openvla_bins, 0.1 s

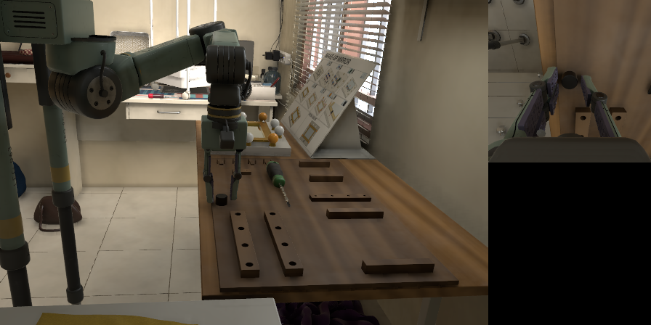R -44 56 829, -5 94 33, 99 0 13, 34. Base. Camera 366, 5 -94 -33

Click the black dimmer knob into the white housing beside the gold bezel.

128 128 128 128 128 128 0 128 128 128
